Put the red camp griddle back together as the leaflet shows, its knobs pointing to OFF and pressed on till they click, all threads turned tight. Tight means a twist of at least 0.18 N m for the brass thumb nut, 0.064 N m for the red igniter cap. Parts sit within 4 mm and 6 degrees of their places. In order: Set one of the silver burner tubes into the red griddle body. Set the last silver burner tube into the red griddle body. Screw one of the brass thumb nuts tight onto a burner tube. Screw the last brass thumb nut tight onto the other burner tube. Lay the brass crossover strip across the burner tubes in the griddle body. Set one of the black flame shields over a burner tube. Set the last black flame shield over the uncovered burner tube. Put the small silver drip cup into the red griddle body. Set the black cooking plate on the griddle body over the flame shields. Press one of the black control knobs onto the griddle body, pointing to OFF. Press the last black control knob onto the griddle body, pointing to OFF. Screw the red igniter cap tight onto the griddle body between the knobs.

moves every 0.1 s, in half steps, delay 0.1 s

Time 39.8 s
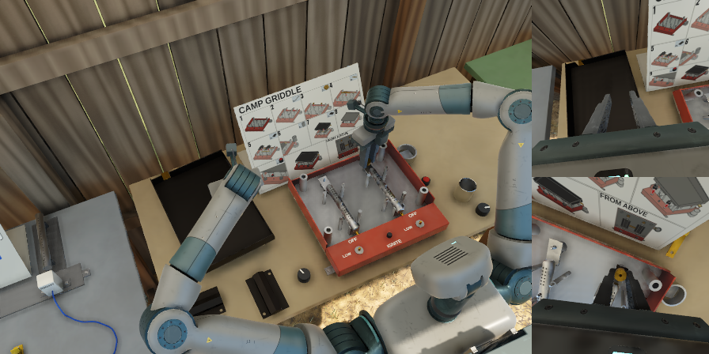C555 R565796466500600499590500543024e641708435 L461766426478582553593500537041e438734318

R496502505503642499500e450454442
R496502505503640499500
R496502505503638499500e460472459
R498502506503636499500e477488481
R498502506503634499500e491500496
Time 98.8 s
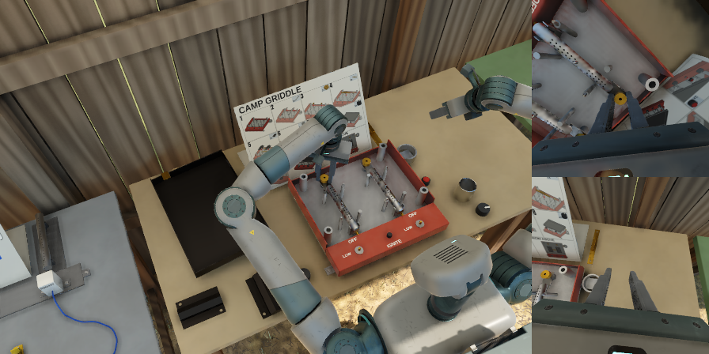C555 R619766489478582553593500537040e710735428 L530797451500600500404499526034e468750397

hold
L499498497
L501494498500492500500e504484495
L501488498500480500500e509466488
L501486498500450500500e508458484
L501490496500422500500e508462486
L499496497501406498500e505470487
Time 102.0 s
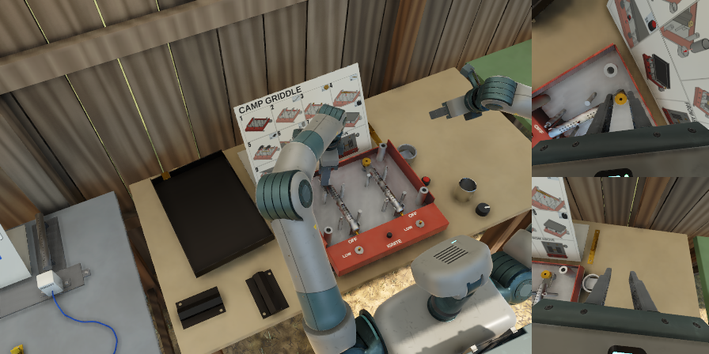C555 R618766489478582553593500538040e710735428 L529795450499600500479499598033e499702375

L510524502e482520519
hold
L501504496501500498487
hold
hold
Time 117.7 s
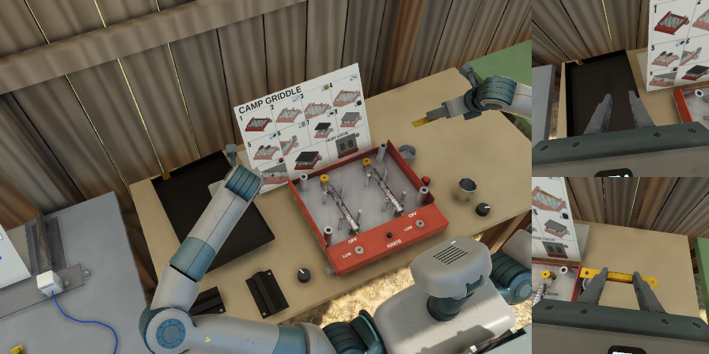C555 R618766490478582553592500538056e710735428 L461766426478582553592500538038e438735318

R501470498e497470503 L501470498e498472499
R501460496e499460504 L501460496e500462500
R501450496e497452501 L501450496e499454502
R501440498e497446501 L501442498e499448502
R501432498e495442502 L501432498e501444503
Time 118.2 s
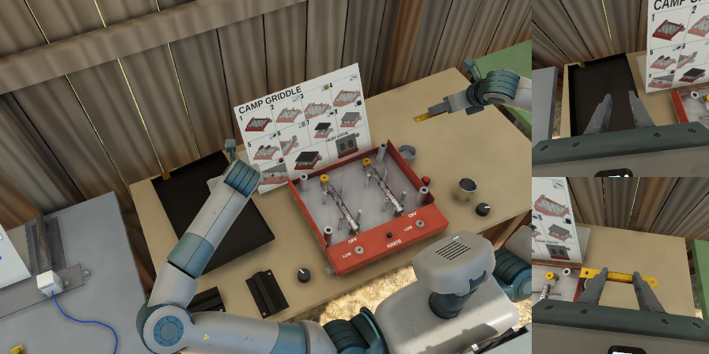C555 R618760490478582553592500538056e710729428 L461760426478582553592500538038e438730318

R501436498e495442502 L501436498e501442503
R501438498e495442502 L501438498e502442501
R501442498e497444501 L501442498e500446500
R501444498e497446501 L501446498e499448502
R501446498e497446501 L501446498e499448502
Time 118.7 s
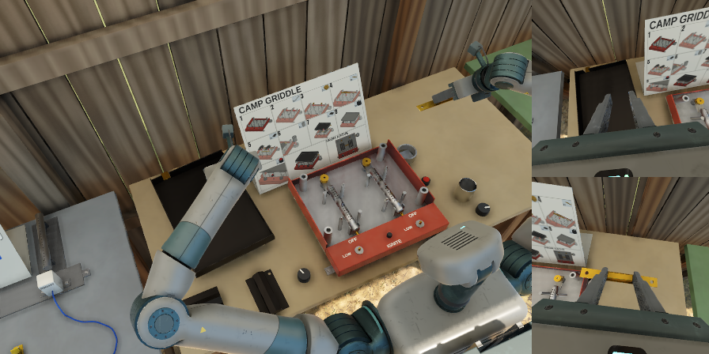C555 R618746490478582553592500538056e710715428 L461746426478582553592500538038e438716318

R501448498e499448504 L501448498e499448502
R501444496e497446503 L501444498e499446502
R501442496e497444503 L501442498e499446502
R501442496e497444501 L501444496e499446502
R501444498e497444503 L501446496e499446502
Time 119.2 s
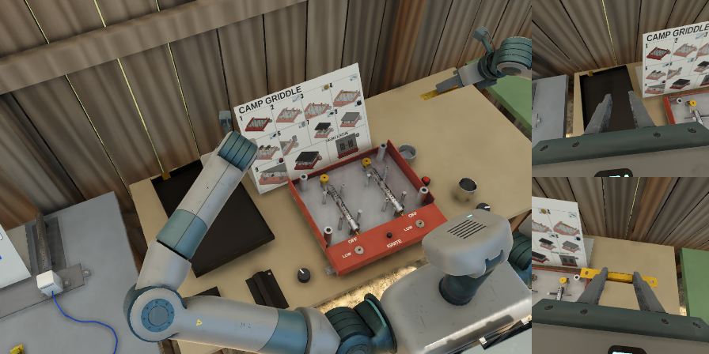C555 R618735490478582553592500538056e710704428 L461735426478582553592500538038e438705318

R501444498e497444503 L501444498e500446500
R501444498e497446503 L501444498e499446502
R501442498e497444503 L501442498e499446502
R501444498e497444503 L503444499e499446502
R501442496e497444503 L501442498e499446502
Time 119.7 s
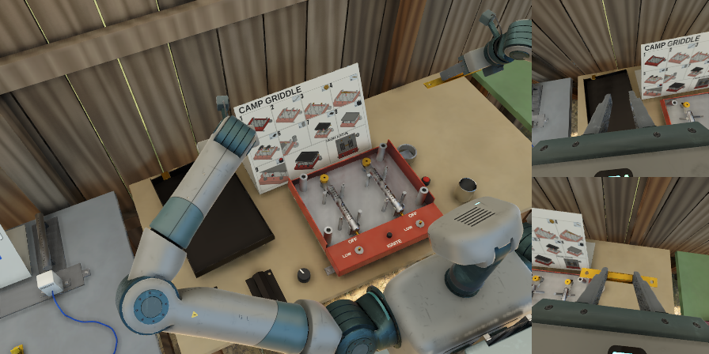C555 R618724490478582553592500538056e710693428 L461724426478582553592500538038e438693318

R501442496e497444503 L501442498e499446502
R501440496e497444503 L501442498e500444500
R501442498e497444503 L501442496e500444500
R501444498e497444503 L501444496e500446500
R501446498e497444501 L501446496e499448502
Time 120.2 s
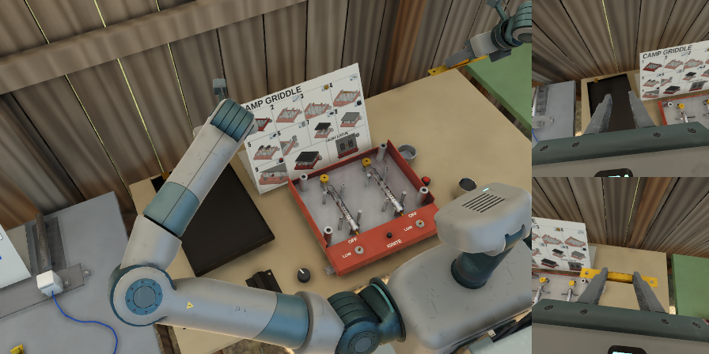C555 R618712490478582553592500538056e710682428 L461712426478582553592500538038e438682318

R501446498e497446501 L501446498e499448502
R500446496e497446503 L501446498e499448502
R501444496e497446503 L501446498e499446502
R501444496e497446503 L501446498e499446502
R501444498e497446503 L501446498e499448502
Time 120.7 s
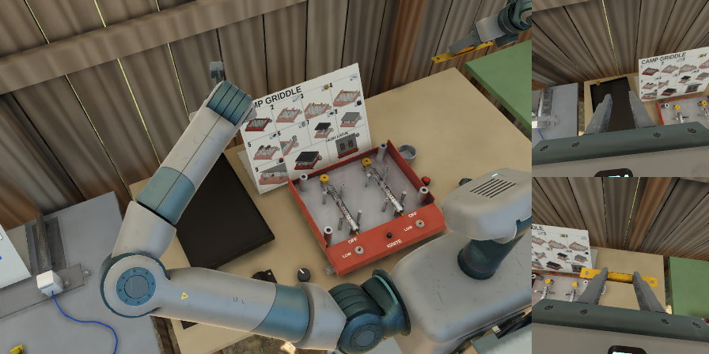C555 R618701490478582553592500538056e710670428 L461702426478582553592500538038e438671318

R501450498e499448504 L501450498e499450502
R501458498e500450504 L501458498e497452501
R501468496e501462503 L501468496e497462501
R501478496 L501478496e498476499
hold
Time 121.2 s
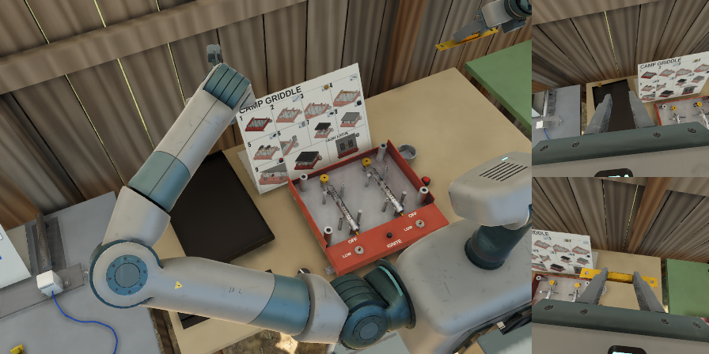C555 R618693490478582553592500538056e710662428 L461693426478582553592500538038e437662318

L501494498
R501496498
hold
hold
hold
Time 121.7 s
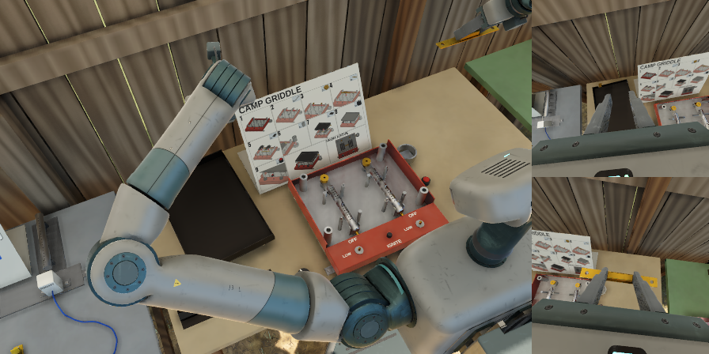C555 R618692490478582553592500538056e710661428 L461692426478582553592500538038e438661318

B498504500
B495513501
B491523501
B487533501
R489490489503502499500 B483541502
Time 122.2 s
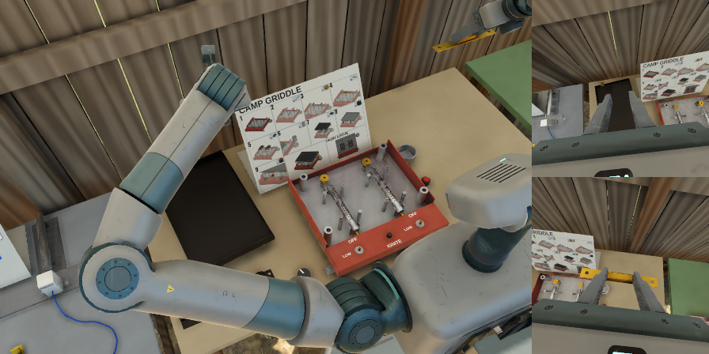C555 R612693484478582553592500539056e703661422 L455692420478582553592500538038e431662311

B480549502
R498496495 B477555502
R501498496500500500500 B475560502
B474562503
B474564503
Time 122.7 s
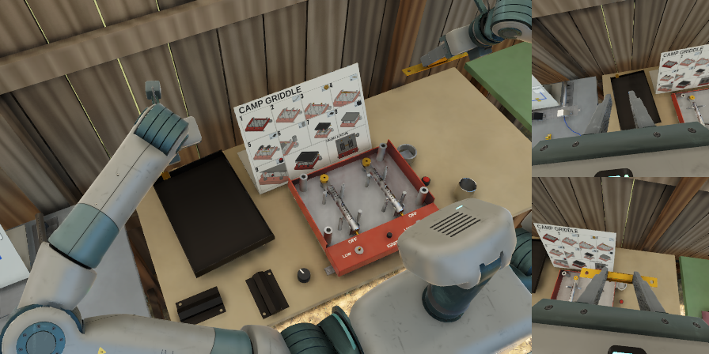C555 R588692461478582553592500539056e680661401 L431692396477582553592500539038e409661288

B474564503
B475562503
B476559503
B478554502
B480548502
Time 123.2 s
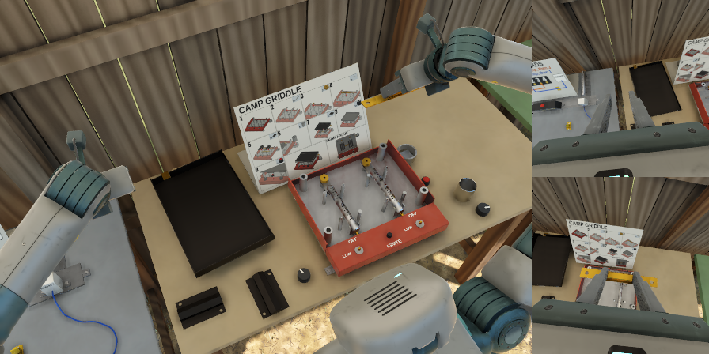C555 R563692439478582553592500540056e659661382 L407692372477582553592500540038e389661266

B483540502
B487532501
B491523501
B495513501
hold
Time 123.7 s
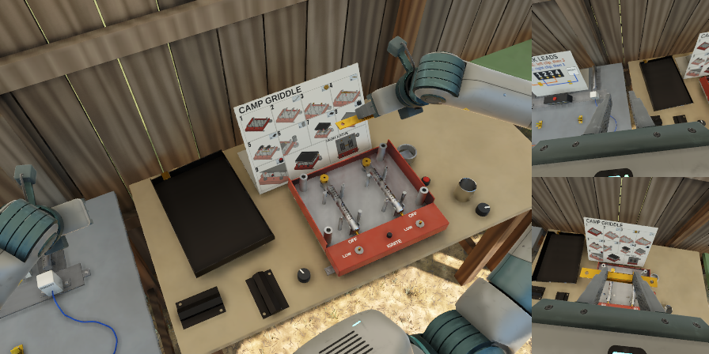C555 R548692425477582553592499540056e642661366 L393692357477582553591500540038e373661249

hold
hold
hold
hold
hold
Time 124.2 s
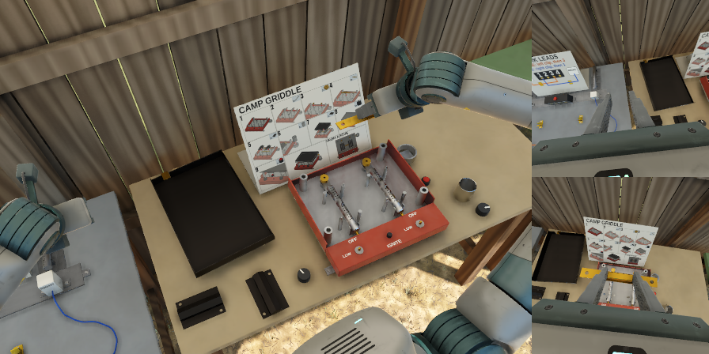C555 R549692426477582553592500540056e643661366 L394692358477582552591500541038e373661249

hold
hold
hold
hold
hold
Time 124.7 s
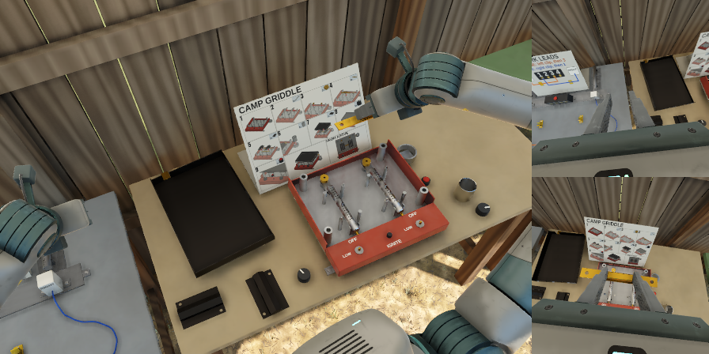C555 R549692425477582553592500540056e642661366 L394692357477582552591500541038e373661249

hold
R503506499
R506520502
R512542507
R516564513
R520588516
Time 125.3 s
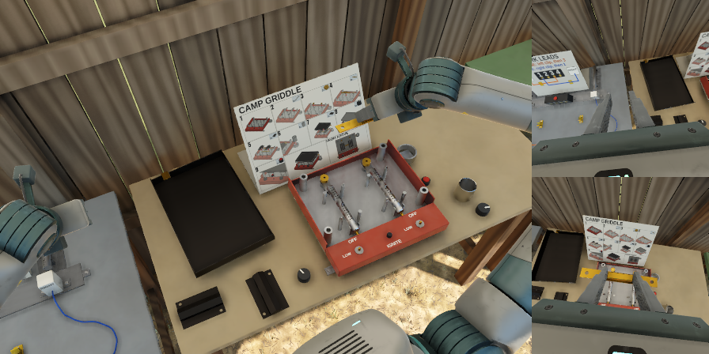C555 R550698427477582553592500540056e644665367 L394692357477582552591500540038e373661249

R521606517e529558509
R521620517e529562509
R521626517502500501500e527562508
R518626514e524562509
R517628511e522562509
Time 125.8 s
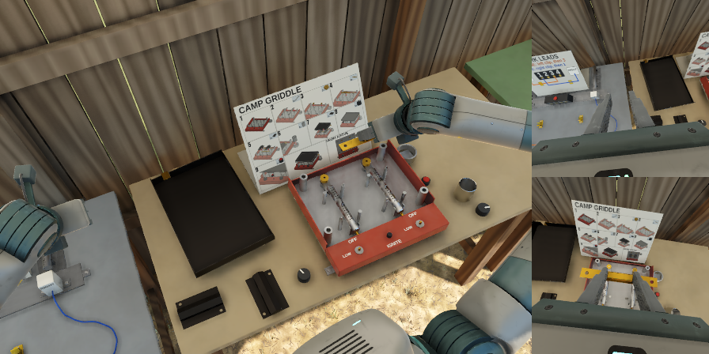C555 R554722431477581553592500540056e650677369 L394692357477582552591500540038e373661249

R513628510e520562510
R512630509e516568513
R510628506e511570515
R510630506e509566514
R509628504502500501500
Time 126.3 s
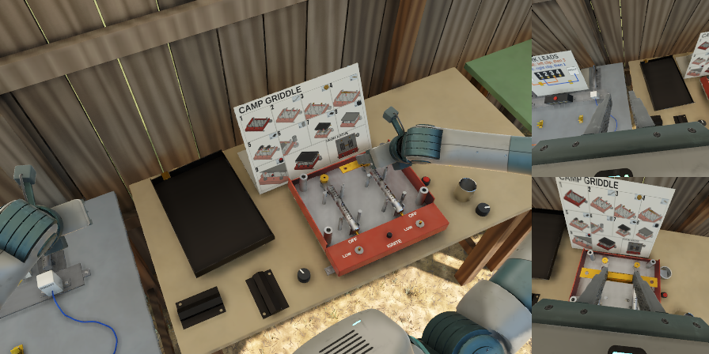C555 R557749433477581553592500540056e653691372 L394692357477582552591500541038e373661249

R507628503
R506628500
R504626500
R503614499
R503598499e492548516
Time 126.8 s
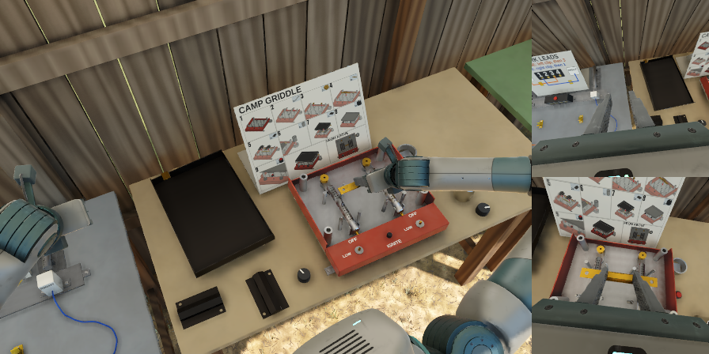C555 R558776434477581554592500540056e653702375 L394692357477582552591500541038e373661249

R501572498e496544511
R501548498
R501524498
hold
hold
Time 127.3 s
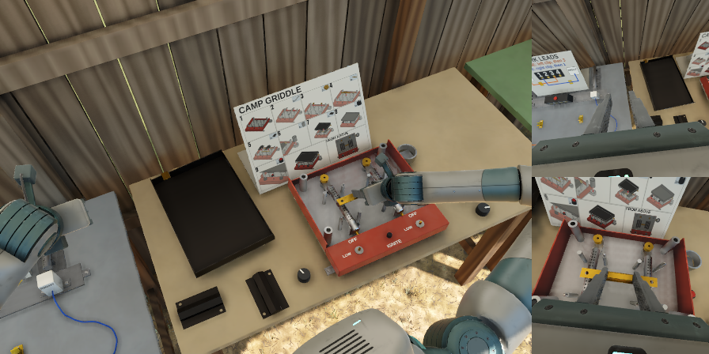C555 R558787435477581554592500540056e652708376 L394692357477582552591500540038e373662249

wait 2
R501500496
R501502496502500501500
R502506494
R502508494
R501510496
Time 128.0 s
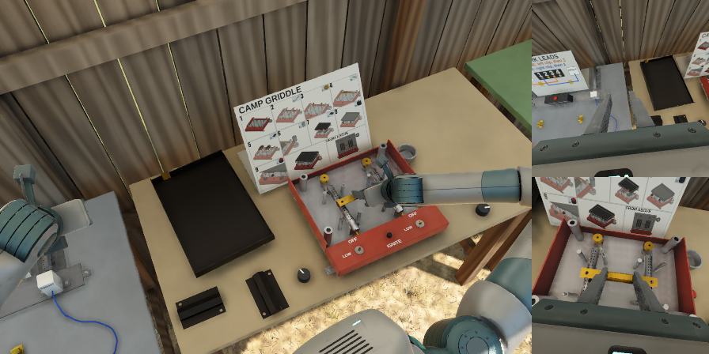C555 R558788434476581554592500540056e652709376 L394692357477582552591500541038e373662249

R501510498
R501510498
R501508498
R501508498
R501506498
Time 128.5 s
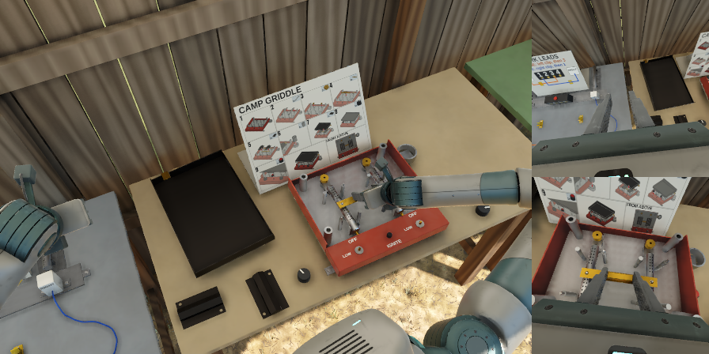C555 R558790434476581554592500540056e652710376 L394692357477582552591500541038e373662249

hold
hold
R501502498499500502510
R501502498499500502509
hold
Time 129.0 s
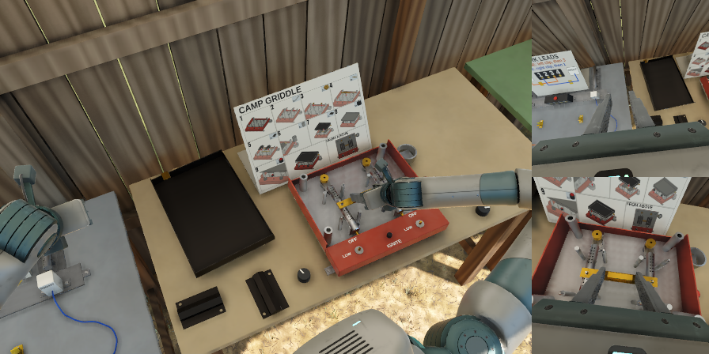C555 R558791434476580554592500540065e652710376 L394692357477582552591500541038e373662249

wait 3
R500488496
R496478494
R487462484
R472452472
R450450453498498499500e465474529
